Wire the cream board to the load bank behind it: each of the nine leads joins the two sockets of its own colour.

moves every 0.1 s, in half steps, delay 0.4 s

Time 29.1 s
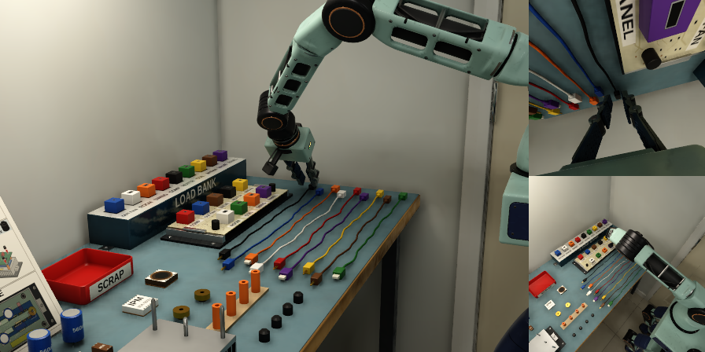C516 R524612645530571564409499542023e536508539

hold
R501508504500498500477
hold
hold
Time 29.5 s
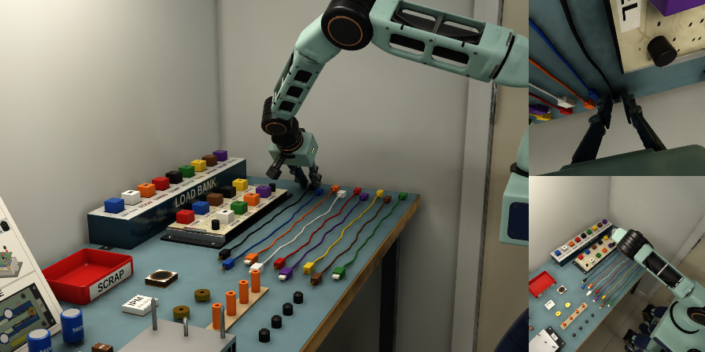C516 R526615648530571564409500542023e536511542

hold
R498506504501500502500
hold
hold
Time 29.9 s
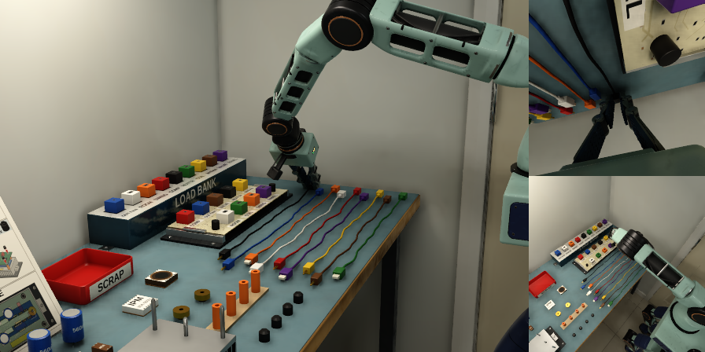C516 R526615648530571564409500542013e536511542

hold
R496486498500500507500
R495462494500504513500
R495432486501512524500
R494416482500518536500
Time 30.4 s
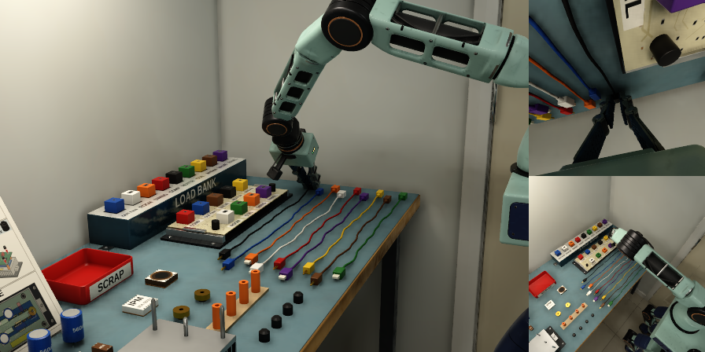C516 R526615648529571564409499542012e536511542

R494408479496520544500
R493406478495522546500
R490402477495524549500e569404488
R486406478492526549500e570416489
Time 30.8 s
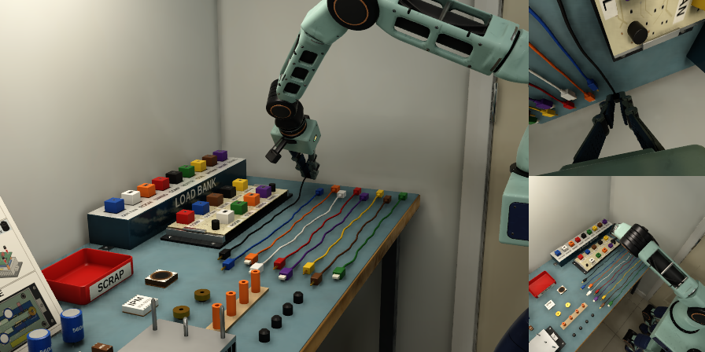C516 R524600645519576562416480550012e541497539

R480406477489526549500
R476408475488526547500
R464418472487526545500
R449432473484526545500
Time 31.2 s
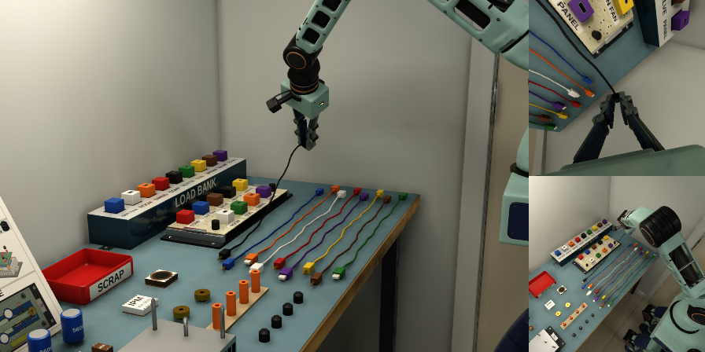C516 R522579640500582557440455566012e556476536

R431460472483526543500
R418484469481526545500
R413502466481526545500
R415508465480524543500
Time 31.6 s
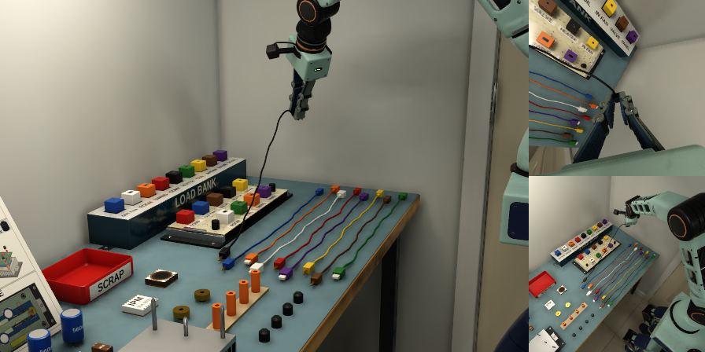C516 R514564635484585551468447578012e570464535

R418518462477524543500
R425532462474524542500
R440558468473524544500
R456578476473522541500
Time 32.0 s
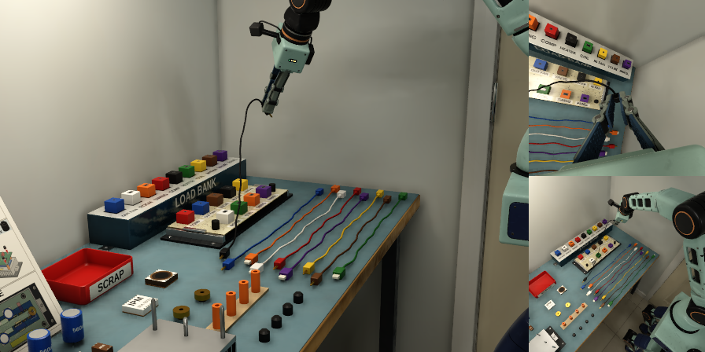C516 R494563627463582543506456590012e570464537

R476576488476518534500
R491568495478514527500
R496560495481512525500
R496558498485508519500
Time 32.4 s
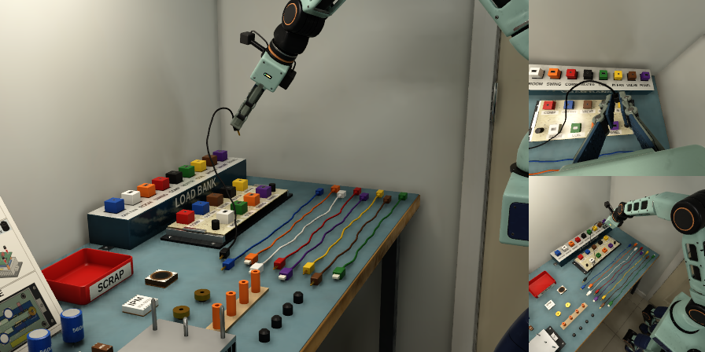C516 R482574621448577536530477593013e571468548

R497556500490504513500
R497542500493502508500e532550564
R500522500e518528534
Re506510511
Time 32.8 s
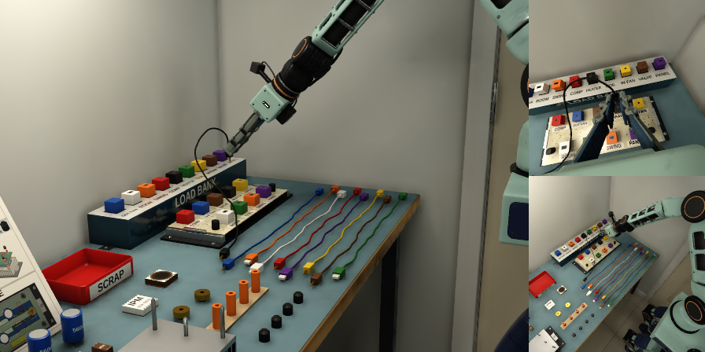C516 R480588620438572532542496591013e583477572

hold
R500502500
R500502500
hold
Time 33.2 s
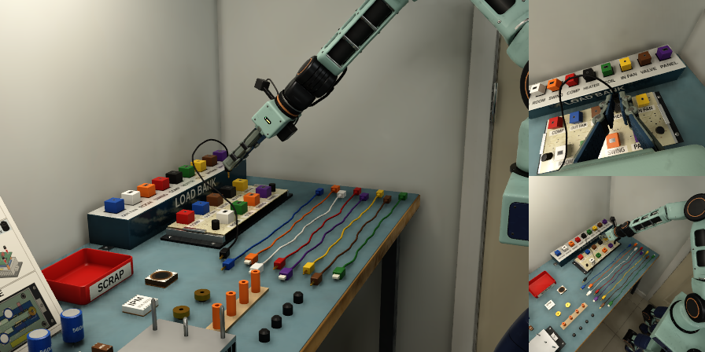C516 R480593620436570530543500590013e587484581

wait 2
R499506498
R499510498
R498512497
R500510497
R500510497
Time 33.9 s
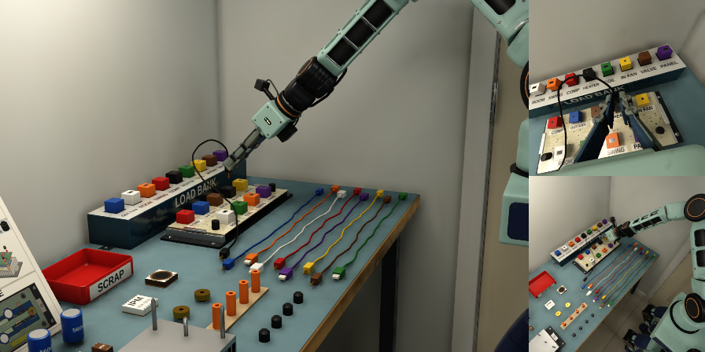C516 R480594620436570530543500590013e586484581

R499510498
R498512497498498501500
R498512497
R500510500
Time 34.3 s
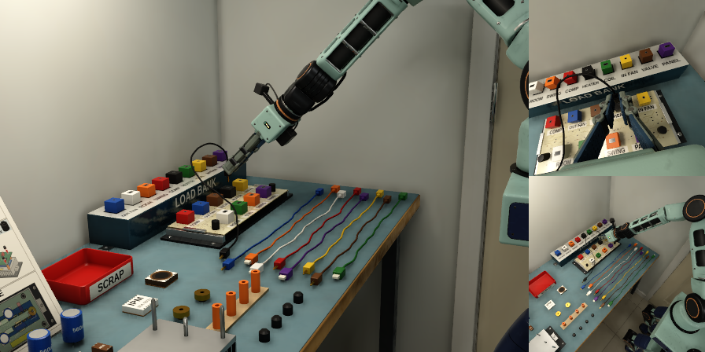C516 R480596619436570530543500590013e586486583

R501508502
R502510499
R502510499
R502512499500500497500
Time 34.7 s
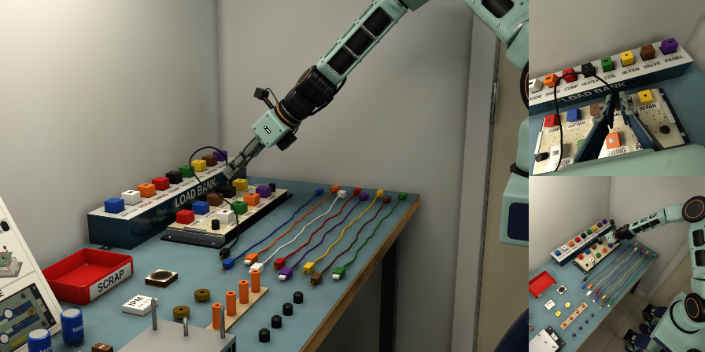C516 R480599619435570529542501591013e587489584

R502516499499500496500
R502518499
R504516499498500497500
R504520499
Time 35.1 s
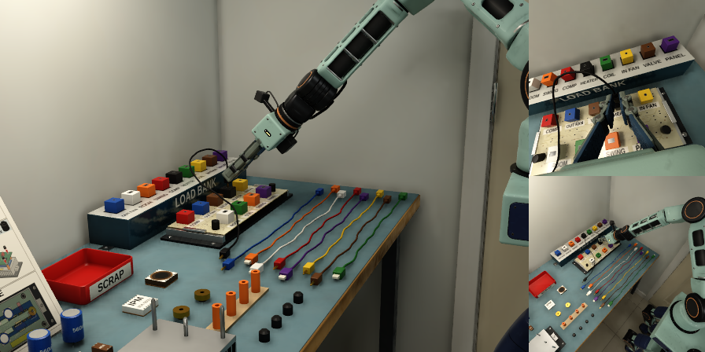C516 R480600619435570530542500591013e587490585

R506524498496500495500
R506528498
R506532498
R498502501500500500500
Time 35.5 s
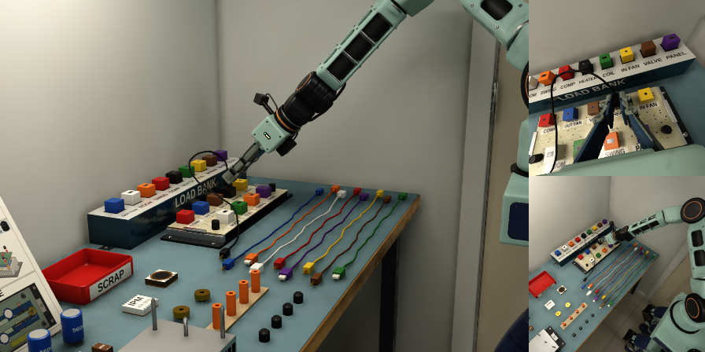C516 R480602619436571529542500591012e586491586

hold
hold
hold
hold
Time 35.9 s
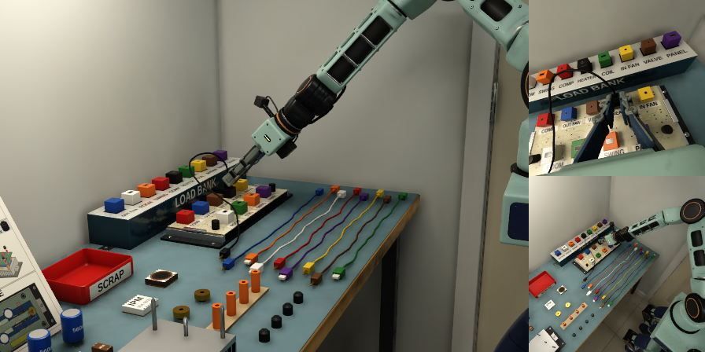C516 R480603619435570529542501591012e587492587

hold
hold
R497496502501500502500
R497492502502500503500
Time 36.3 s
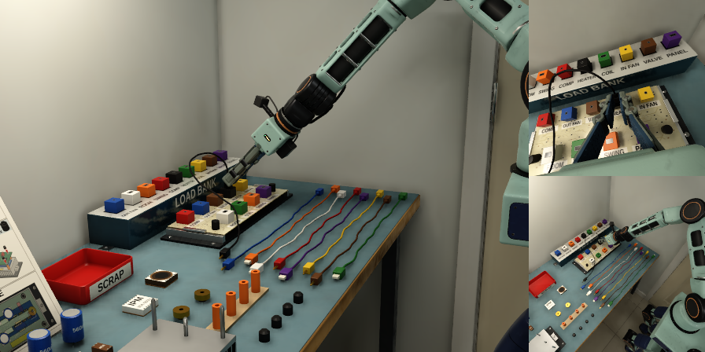C516 R480603619436571529542501591012e586492586

hold
hold
R500500500500500500500
hold
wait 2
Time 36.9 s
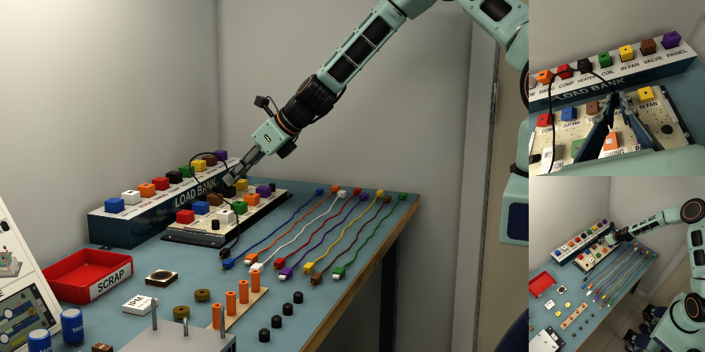C516 R480603619435570529542501591012e587492586

R500500500500500500510
hold
hold
hold
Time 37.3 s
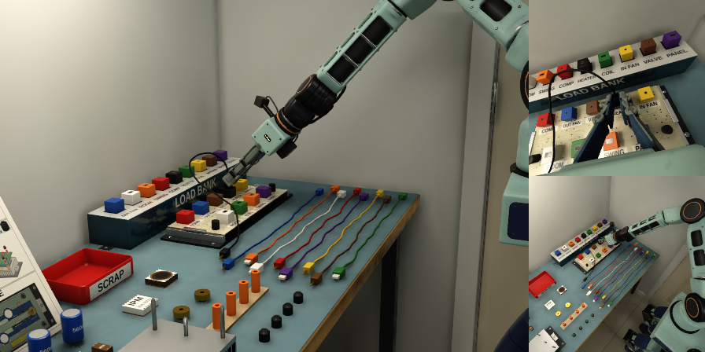C516 R480603619435570529542501591012e586492587

R502498499
R508482497501500502500
R515464493
R523446487488504501500
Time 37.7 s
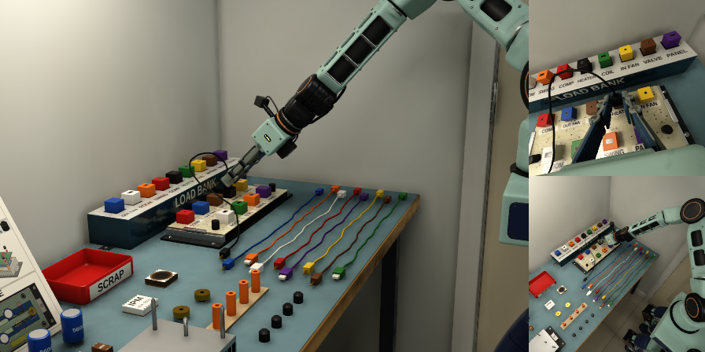C516 R480603619435570529542501591023e586492586

R528436481473510498500
R523430477461516495500
R512430473452520494500e444424384
R500438464451522492500
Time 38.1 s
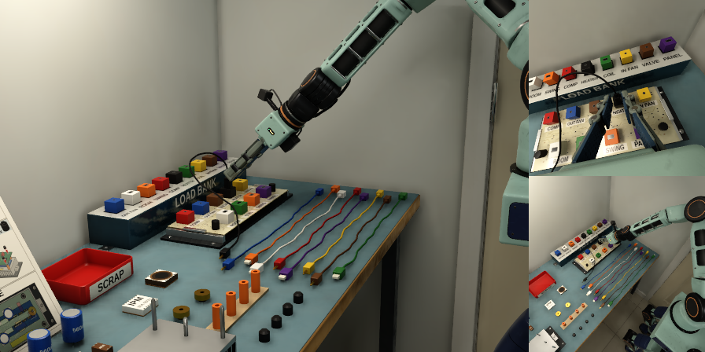C516 R483596617435571528543504590023e590485583

R499458450451522489500
R495478438453524488500
R496492432453524485500
R493500432455524484500
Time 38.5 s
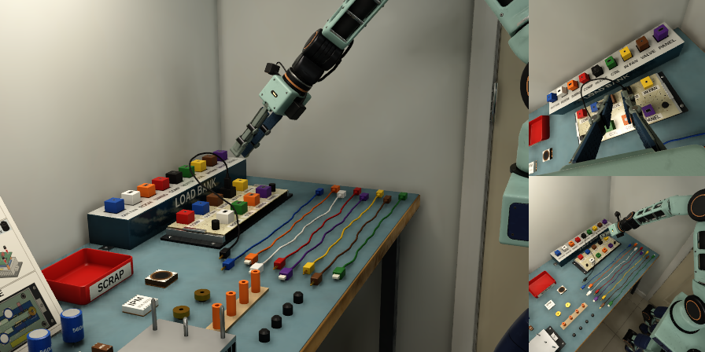C516 R486581611441580512555530578023e582470562

R493508432454524483500
R493514432455524481500
R494516434457524480500
R494518436459524479500
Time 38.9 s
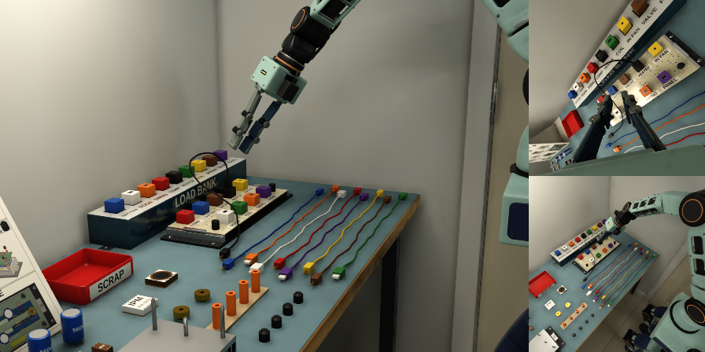C516 R485578597449586493571546553023e575469554

R494524436457524477500
R493532438458524474500
R493536442459524473500
R495542444461524472500
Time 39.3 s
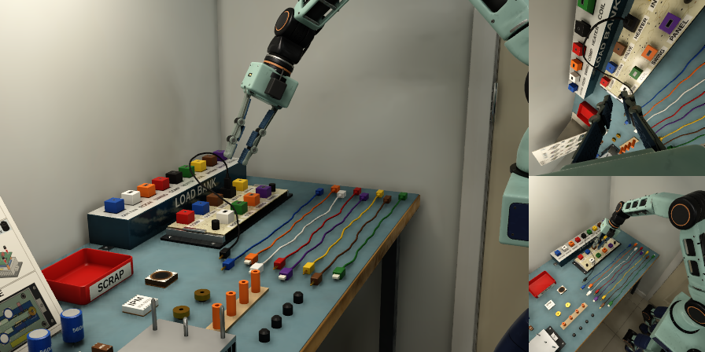C516 R484581583459587473585547522023e568473553

R495548448461522472500
R495552454462520471500
R496554462467518470500
R497550467473516475500
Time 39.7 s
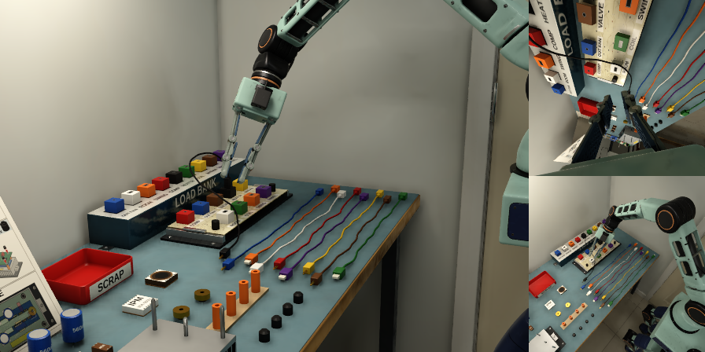C516 R482590568471582450596528490023e560482556

R498544474481512482500
R499532483487506490500
R500520490495502496500
R501510494
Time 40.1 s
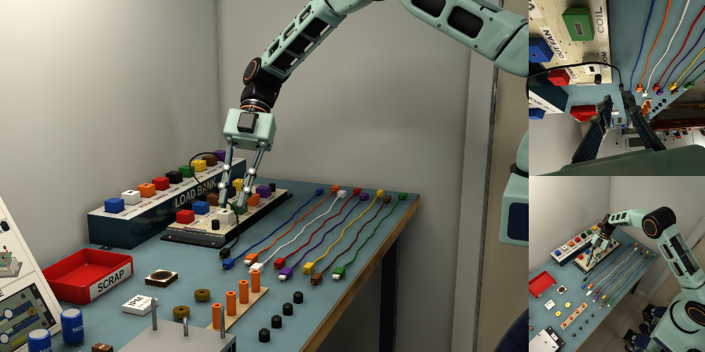C516 R482602560480574435596504474023e552497561

hold
hold
hold
hold
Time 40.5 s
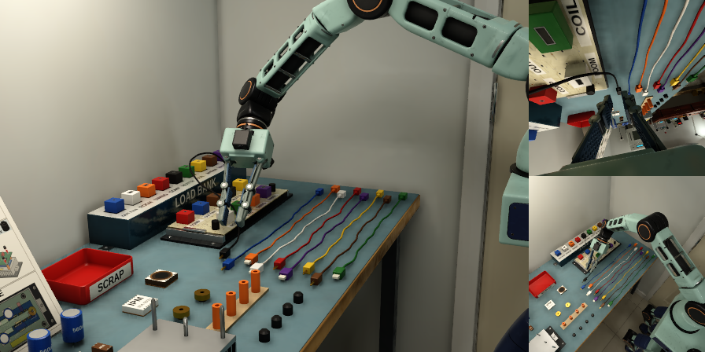C516 R482605558481572433596499472023e550502562

R498504491500502500500
R497508482
R495514471
R494522462498500501500
R492530460
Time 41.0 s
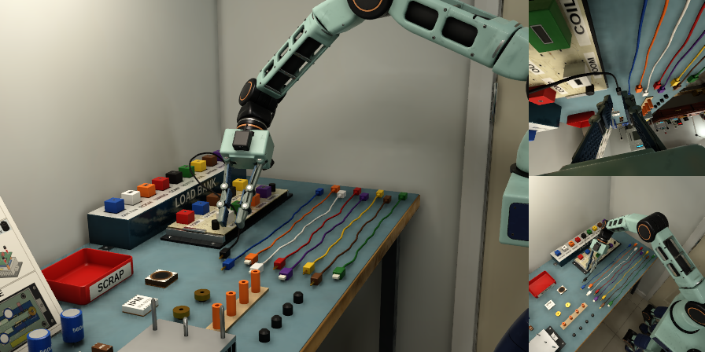C516 R481606557480572433596500471023e550501561

R492534466
R495530476
R499524486
R501512494
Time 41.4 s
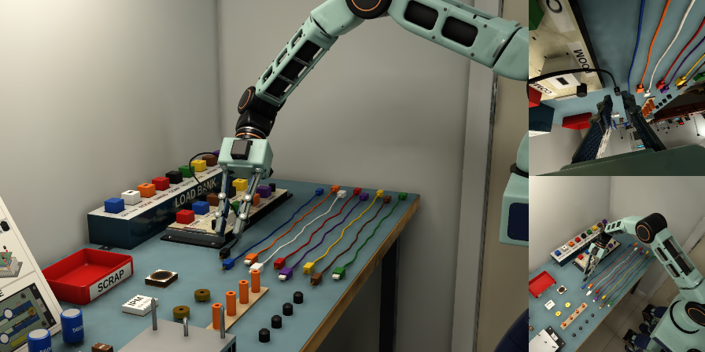C516 R480611550480571433596500471023e548502560

R500506497
hold
R499506498499500498490
R499506498500500500490
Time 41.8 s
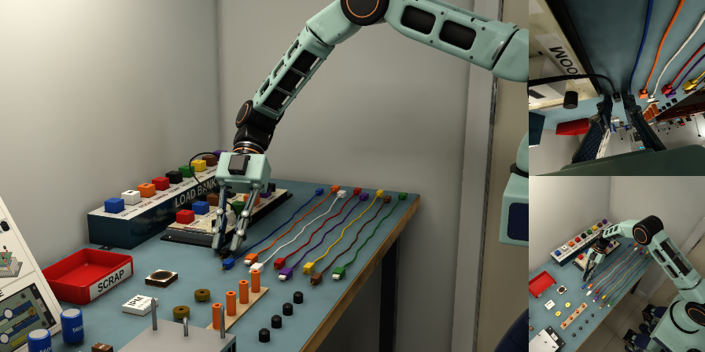C516 R479615546480571432596500471023e547504559

R500506497500500500490
R502506499500500500492
R499504498500500500493
R499504498502500499493
R499504498502500499493
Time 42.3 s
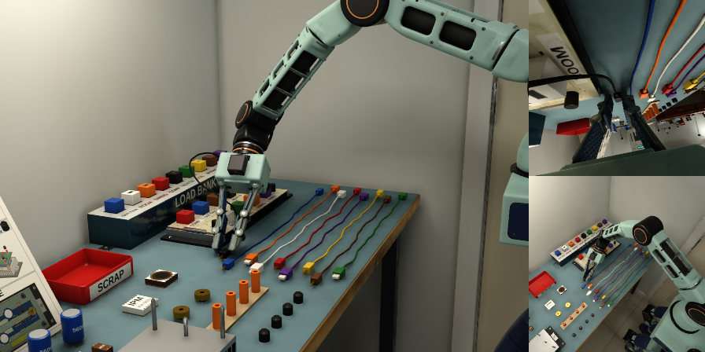C516 R479615546480571432596500471014e546505559

hold
hold
hold
R500484503502498503500
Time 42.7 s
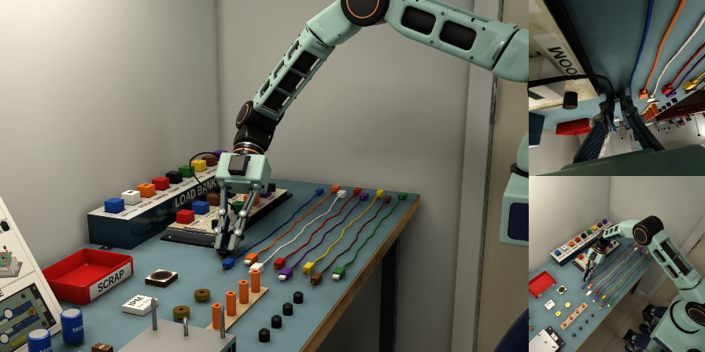C516 R479615546480571432596500471013e546505559

R499462508508496507500
R497432515517492515500
R496414521525486523500
R492404529533480530500
R488404534536478530500
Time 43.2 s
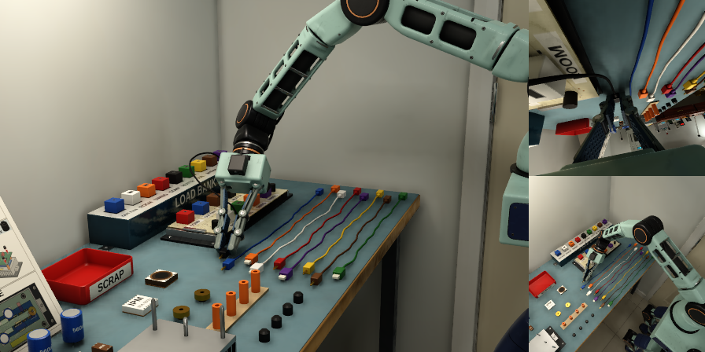C516 R479613547479571433596502472013e548501558

R484406542538478529500
R482410549539476528500e539440462
R477420555539476525500
R473428564539476525500
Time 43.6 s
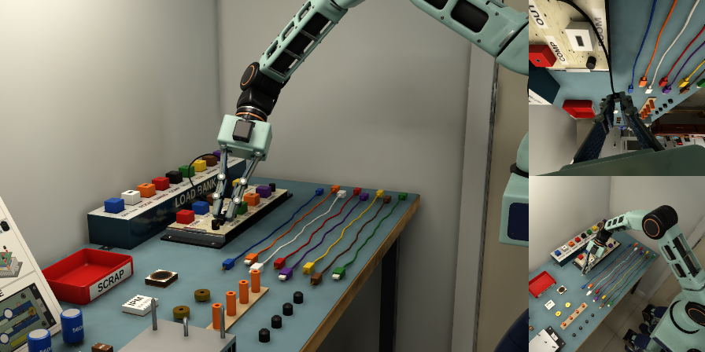C516 R478594552472579446596524486013e557482552

R469436572542476526500
R467446576543476523500
R461454580543476520500
R461464583543476517500
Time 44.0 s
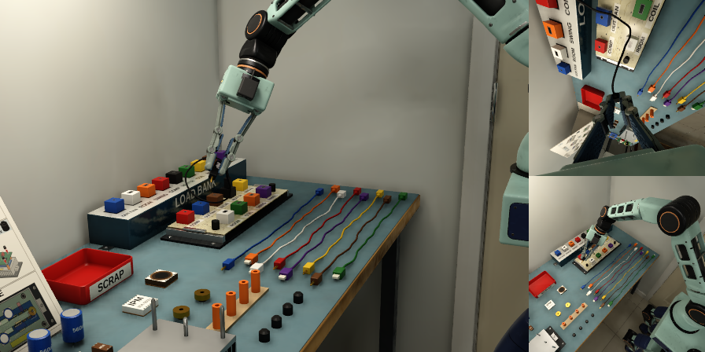C516 R473575563463586465589544513013e565472545

R460476586545476516500
R459484587545476516500
R457496588547478515500
R459510587547478515500
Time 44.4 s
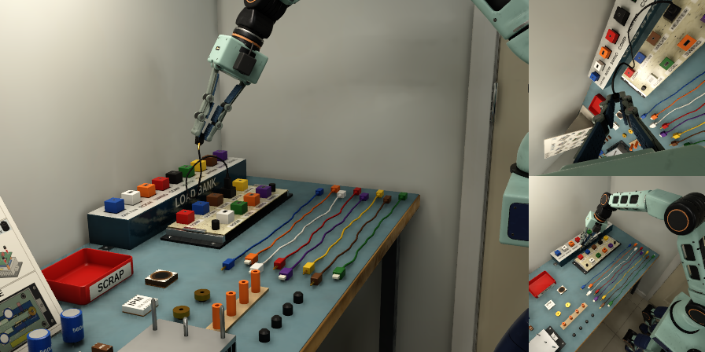C516 R466564580453587485576548544013e566470545

R461532580549478511500
R465554572547480509500
R475574552546482507500
R484584535542484506500
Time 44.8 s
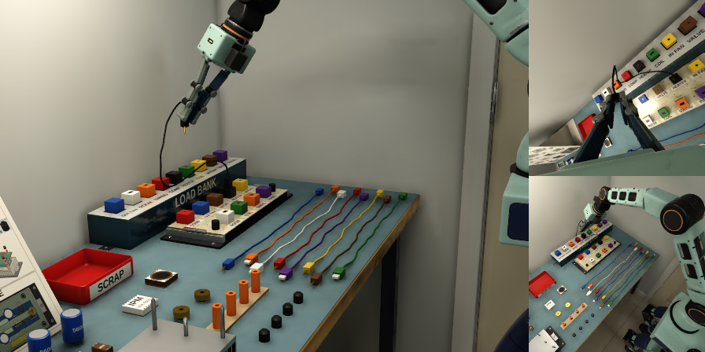C516 R456562602444582508558532575013e563475549

R492578516531488504500
R498564507517494502500
R500542500
R502522499503500500500
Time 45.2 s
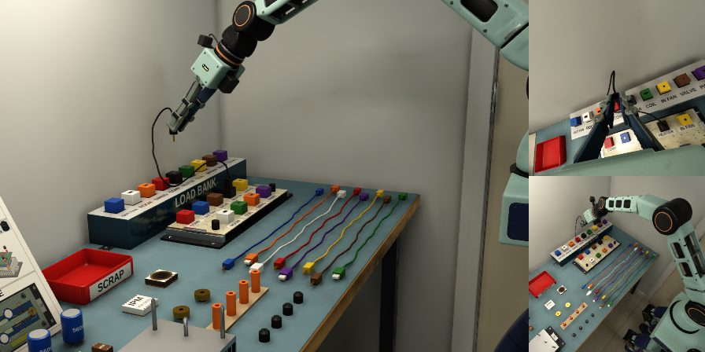C516 R450574614438575524546510588013e559483555

R502510499
hold
R499502498
hold
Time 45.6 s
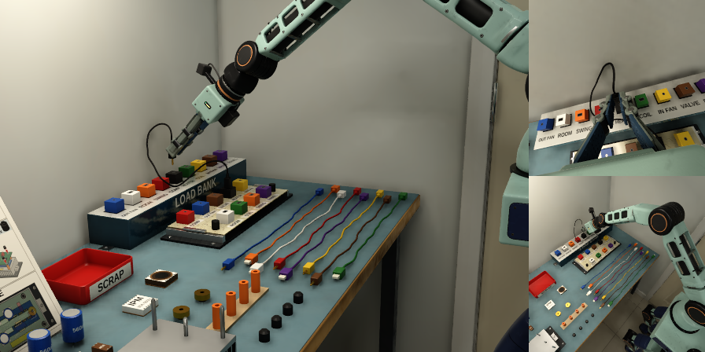C516 R449585615436571530542500591013e557487558

hold
hold
R501502502
R503506500
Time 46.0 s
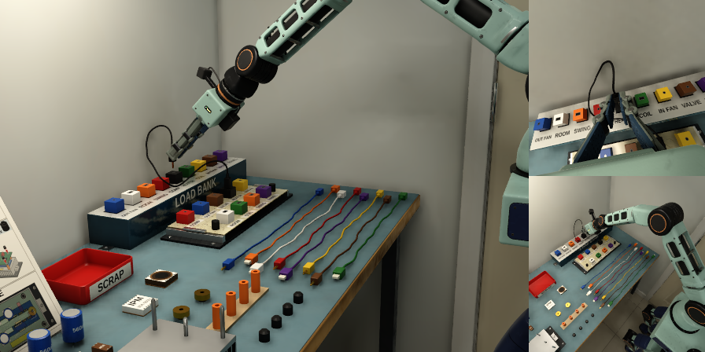C516 R449586615436570530542499591013e557487558

R502510499
R499512498
R499510498
R500508500
R502510499500500497500
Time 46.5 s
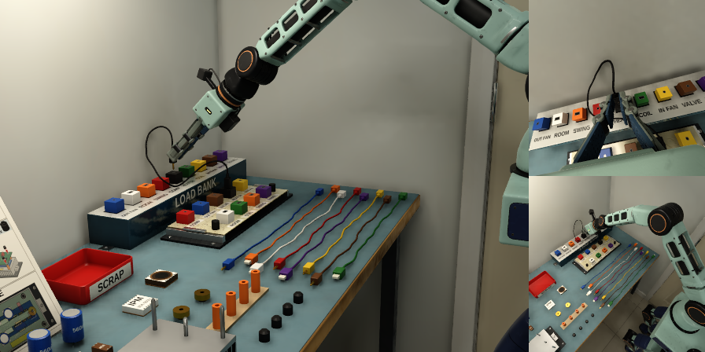C516 R449588615436571530542499591013e557487559

R502512499
R502514499
R502516499498498497500
R502520499
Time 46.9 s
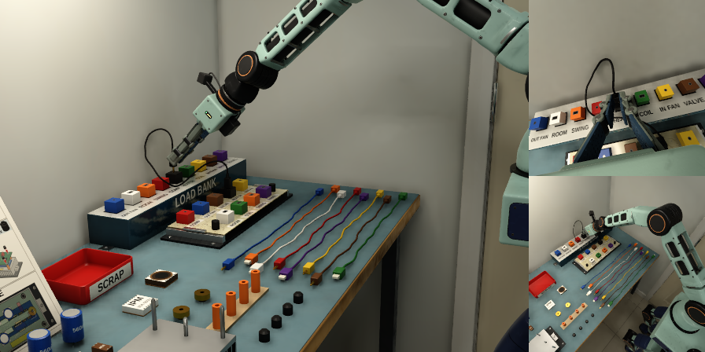C516 R449589615436571530542499591013e556489559

R503520498498500497500
R505520496
R505524496
R505528496496500495500
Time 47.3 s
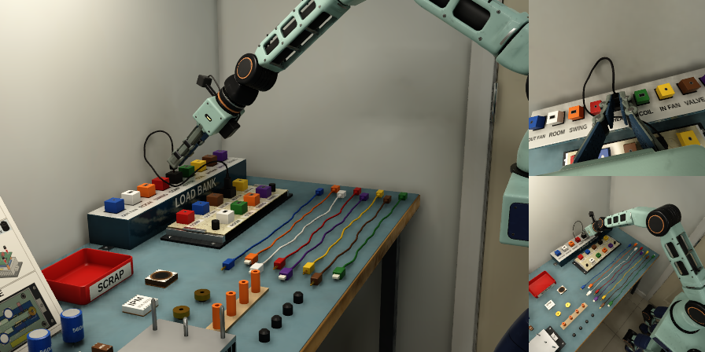C516 R449591615437571530541499591013e556490559

R505532496497500492500
R505536496
R506534495497500492500
R500502500498500497500
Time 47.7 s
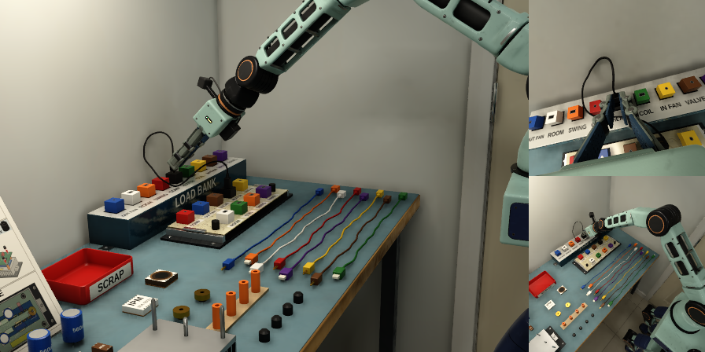C516 R449592615436571531542499591013e556490560

hold
hold
hold
hold
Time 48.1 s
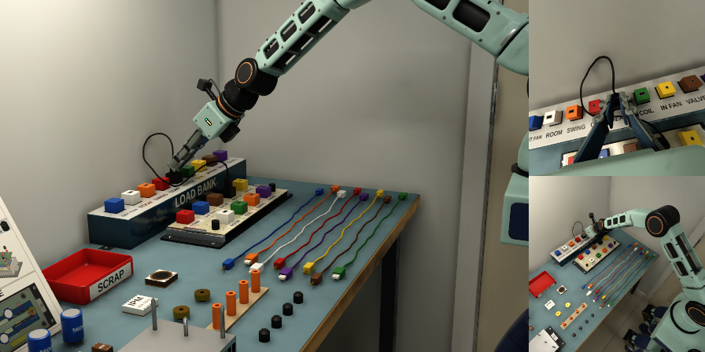C516 R449592615437571531542499591013e555490559

hold
R502498499499498498500
R502494499
R502492499500500500500
hold
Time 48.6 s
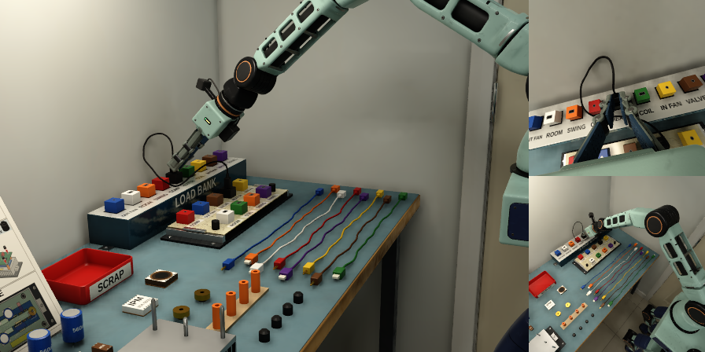C516 R449592615437571531542498591013e555490559

hold
R502498499
hold
hold
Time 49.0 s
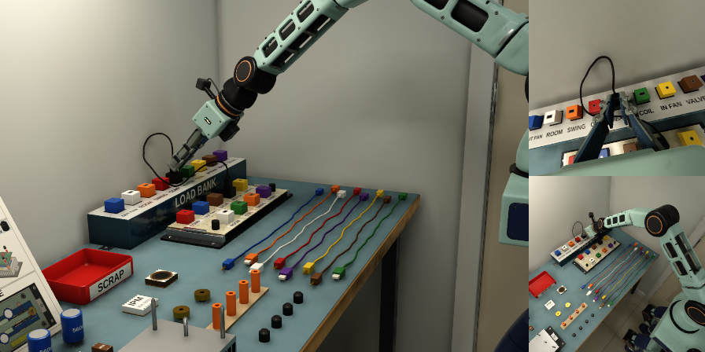C516 R449592615437572530542498591013e555490559

hold
R500500500
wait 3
R500500500500500500510
hold
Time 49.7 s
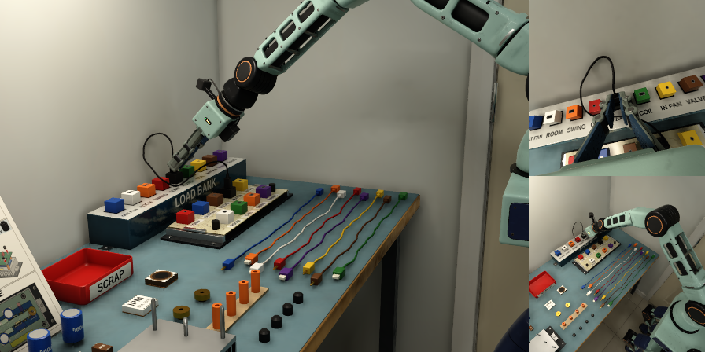C516 R449592615437571530542498591013e555490559

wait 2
R500498500
R508486497
R518466491498500501500
R531442484488504501500
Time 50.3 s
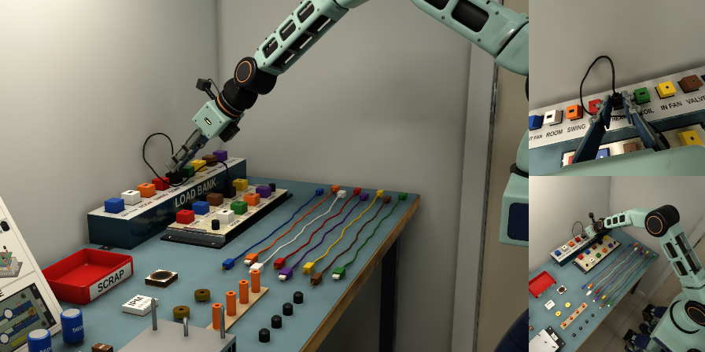C516 R449593615437572530542498591023e555490559

R540426477474510499500
R546426467462516499500
R549438455453522498500
R552462443448524495500
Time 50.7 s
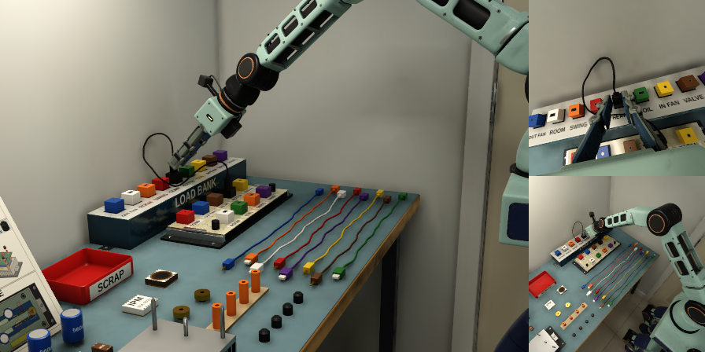C516 R452588614437572529542500591023e560484558

R553488431448524495500
R559504429448526492500
R561512428449526489500
R559514429450526488500
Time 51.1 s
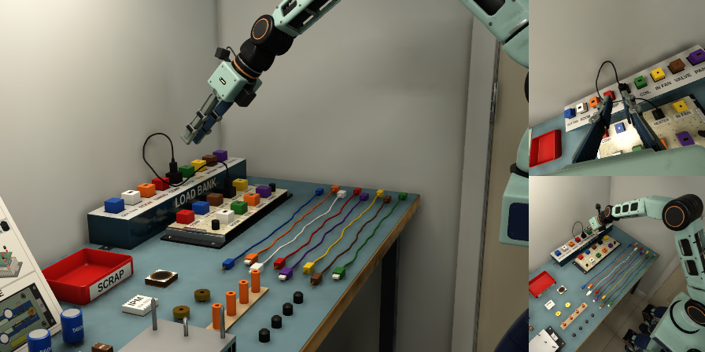C516 R462573606440578516554525580023e569472553

R558518431452526487500
R559520429451526485500
R558522431452526484500
R558526431453526481500
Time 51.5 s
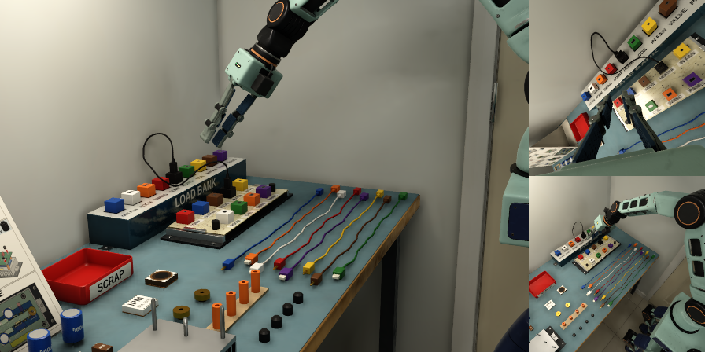C516 R475574590446584496570547554023e574467551

R556530432454526480500
R554536433455526477500
R553540434456526476500
R548546438458524474500
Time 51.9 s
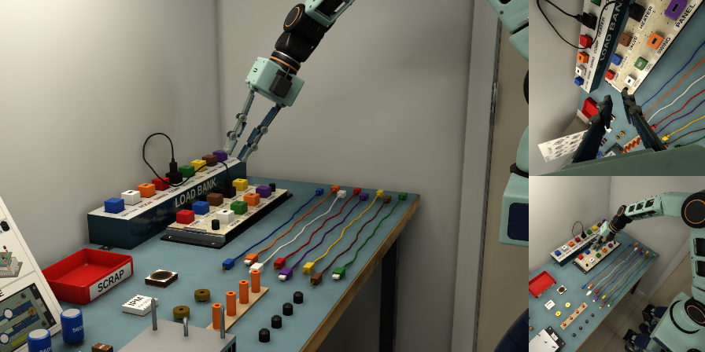C516 R489579573453584474584552516023e578465551

R545554437458524472500
R540562444460524470500
R535568450460522470500
R526564462469516476500
